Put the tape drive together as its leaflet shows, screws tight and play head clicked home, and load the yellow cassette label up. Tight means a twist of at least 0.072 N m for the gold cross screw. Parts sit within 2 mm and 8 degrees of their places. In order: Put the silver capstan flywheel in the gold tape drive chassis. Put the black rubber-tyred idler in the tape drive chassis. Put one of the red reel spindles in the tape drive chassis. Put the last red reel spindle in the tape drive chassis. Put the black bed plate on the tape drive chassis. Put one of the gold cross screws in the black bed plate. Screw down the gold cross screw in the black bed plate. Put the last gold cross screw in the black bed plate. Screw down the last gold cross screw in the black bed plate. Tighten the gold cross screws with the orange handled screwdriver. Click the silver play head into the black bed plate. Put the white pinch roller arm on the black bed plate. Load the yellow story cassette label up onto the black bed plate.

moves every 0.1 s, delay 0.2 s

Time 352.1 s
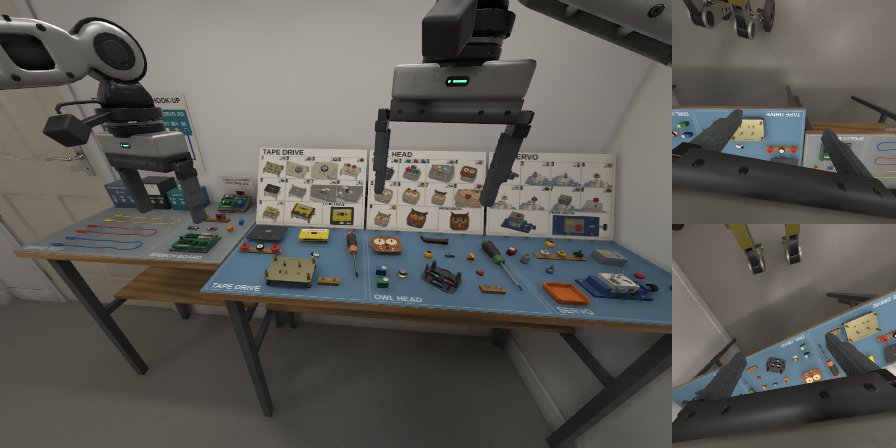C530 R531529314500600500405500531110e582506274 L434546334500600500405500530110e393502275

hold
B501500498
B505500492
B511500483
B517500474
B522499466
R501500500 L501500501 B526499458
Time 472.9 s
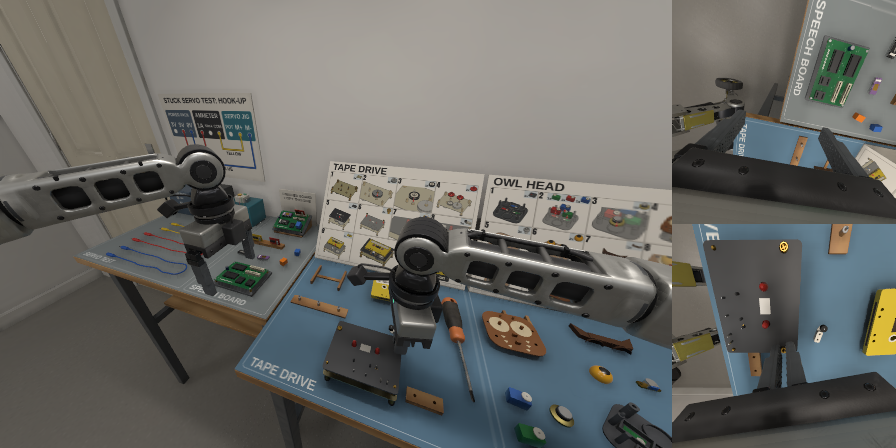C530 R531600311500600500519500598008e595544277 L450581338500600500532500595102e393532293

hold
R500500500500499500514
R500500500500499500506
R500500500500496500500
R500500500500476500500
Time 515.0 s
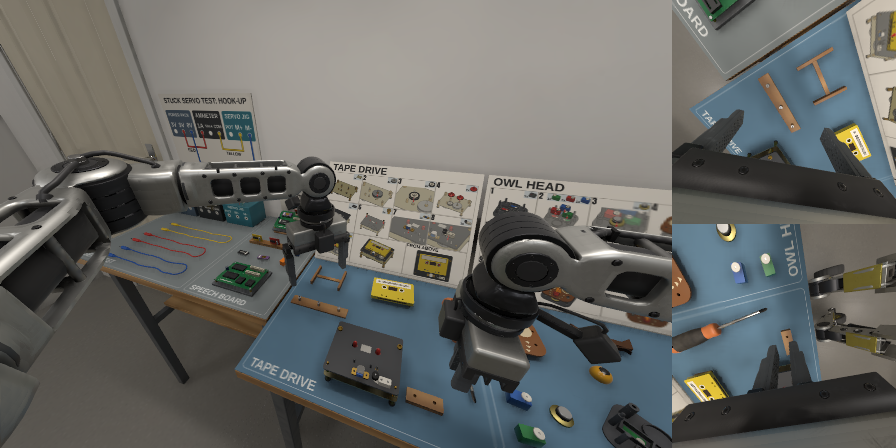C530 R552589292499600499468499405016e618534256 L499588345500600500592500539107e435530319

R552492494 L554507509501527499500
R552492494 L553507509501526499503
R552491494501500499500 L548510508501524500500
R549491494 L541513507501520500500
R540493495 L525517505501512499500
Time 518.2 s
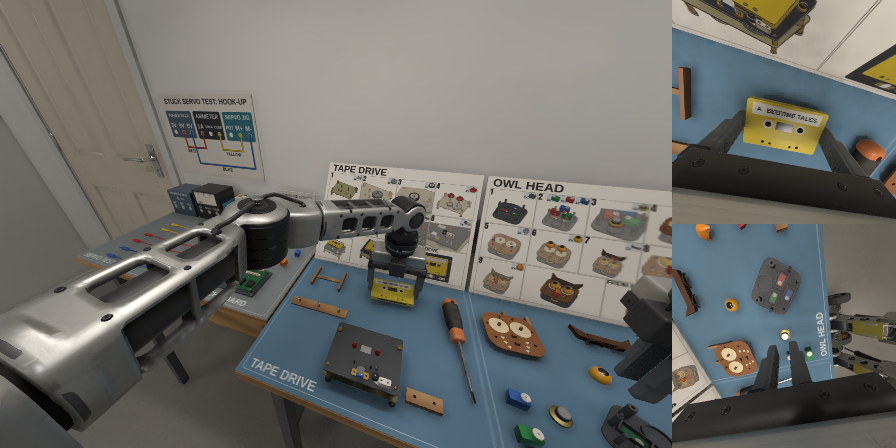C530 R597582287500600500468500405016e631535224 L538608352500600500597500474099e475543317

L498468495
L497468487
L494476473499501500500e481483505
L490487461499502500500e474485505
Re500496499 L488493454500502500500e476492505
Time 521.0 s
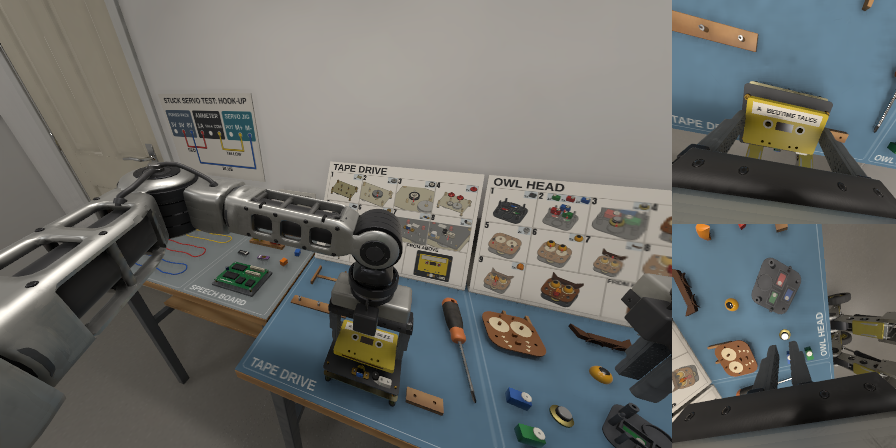C530 R597581287500600500468500405016e631534224 L516597310500600500595500468099e445533321

hold
L501503500
L501506500
L500507500
L500507500
hold
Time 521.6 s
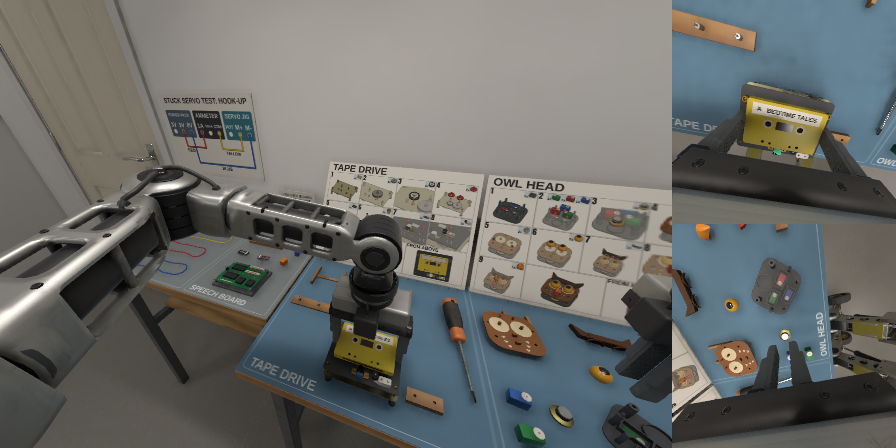C530 R597581287500600500468500405016e631534224 L516599310500600500595500468099e445535321

hold
L500501500
hold
R500500500500500500540 L500501500500500500514
R500500500500500500540 L500501500500500500507
R500500500500500500537
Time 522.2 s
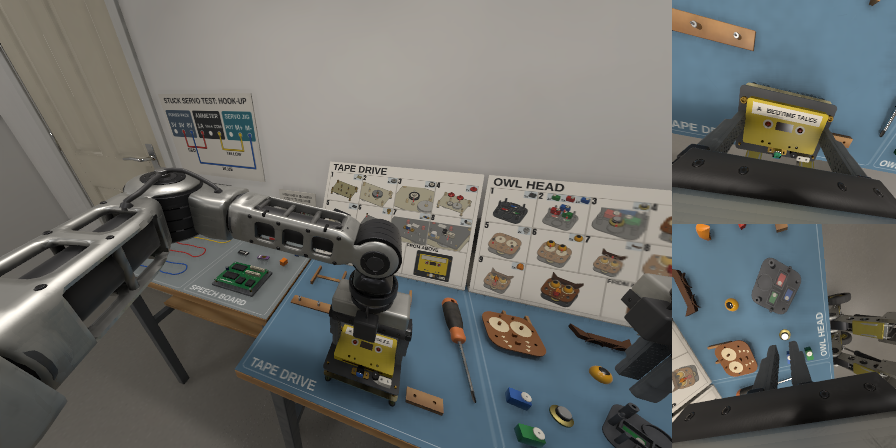C530 R597581287500600500468500405023e631534224 L516600310500600500595500468110e446535321

hold
hold
hold
L500494500
L499484500e498488499
L490477501500499500500
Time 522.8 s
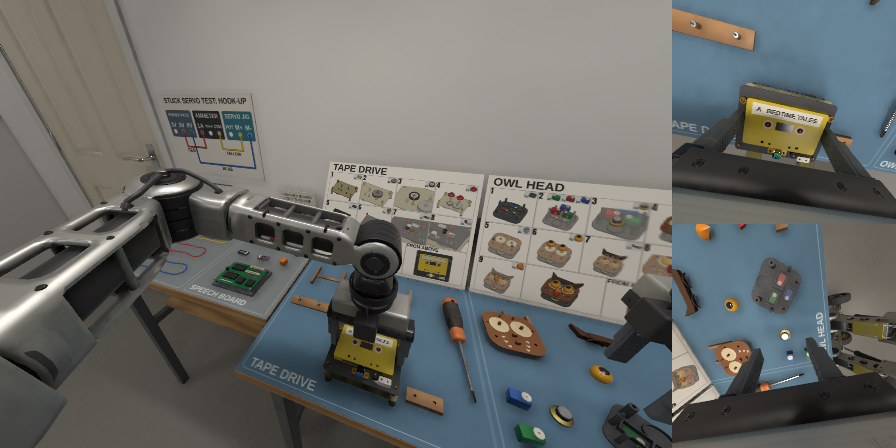C530 R597581287500600500468500405060e631534224 L516600310500600500595500468106e445535321

L476477502500497500500
L464480503500495500500
L457483503500495500500
L454484503500495500500
L454485503500494501500
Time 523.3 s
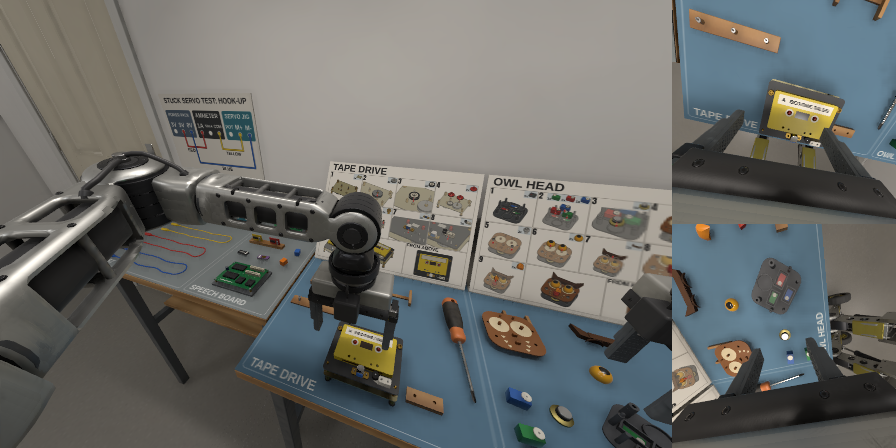C530 R597581287500600500468500405060e631534224 L504589311500600500596500473106e430529317

L454486503499494501500e456497478
L455486504499495500500e457497474
L461487503500496500500
L471491502500497501500
L483495501500498501500
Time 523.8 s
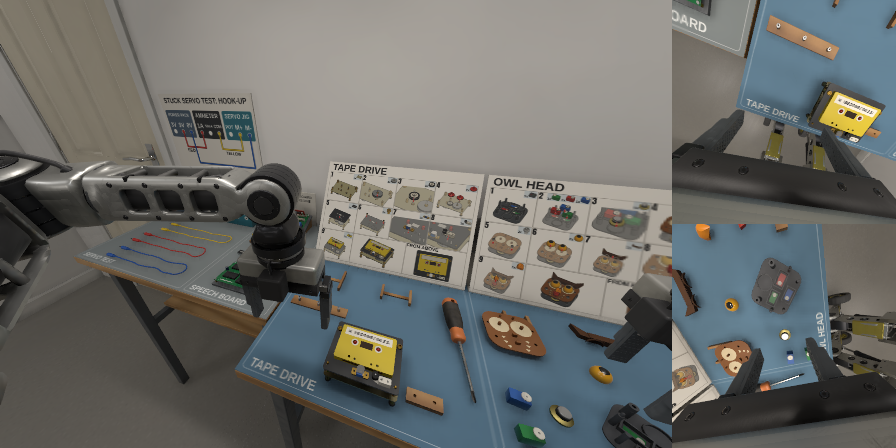C530 R597581287500600500468500405060e631534224 L480581312501600500599499483106e406528305

L493498501
hold
L500500500
hold
hold
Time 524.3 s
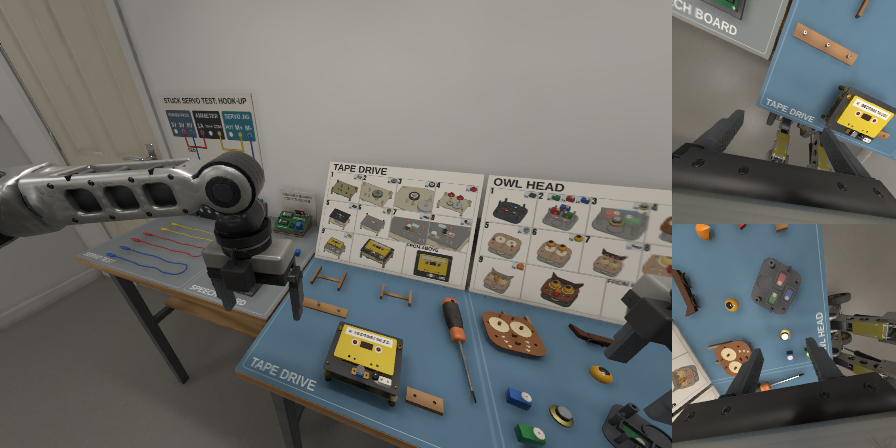C530 R597581287500600500468500405060e631534224 L473579313500600500599500485106e402529302

hold
hold
hold
hold
hold
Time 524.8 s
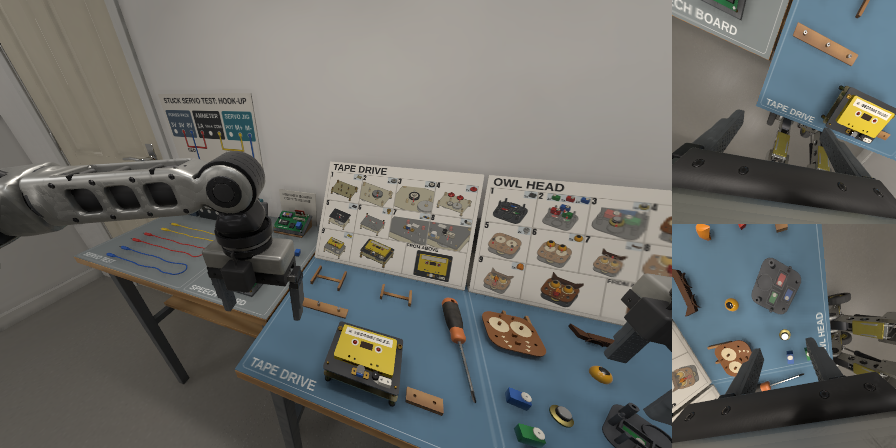C530 R597581287500600500468500405060e631534224 L473579313500600500599500485106e402529302

hold
hold
hold
hold
hold
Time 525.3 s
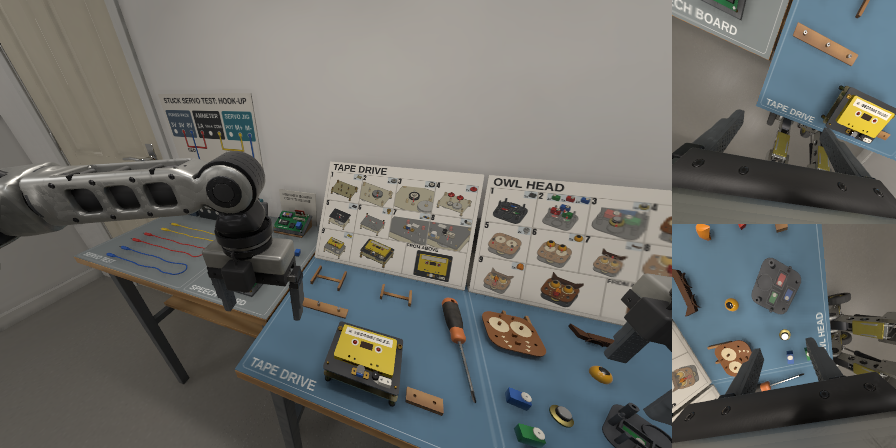C530 R597581287500600500468500405060e631534224 L473579313500600500599500485106e402529302

done
